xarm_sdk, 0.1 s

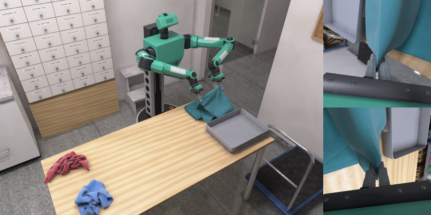R 670 -129 170, 58 0 -81, 81 -2 58, 7. L 664 119 174, 57 1 -82, -82 3 -57, 6. Base. Camera 1765 -1340 1369, -63 48 -62, 61 79 -1
right.set_servo_cartesian([670.1, -129.4, 170.3, 144.6, -0.7, 89.3])
right.set_gripper_position(58)
left.set_servo_cartesian([663.8, 119.2, 173.9, -145.2, 1.4, -91.3])
left.set_gripper_position(49)
base.move(0.0, 0.0, 0.0)

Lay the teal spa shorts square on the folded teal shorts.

right.set_servo_cartesian([655.0, -129.8, 159.4, 142.3, -0.6, 89.4])
right.set_gripper_position(32)
left.set_servo_cartesian([648.9, 119.4, 163.3, -143.1, 1.3, -91.2])
left.set_gripper_position(39)
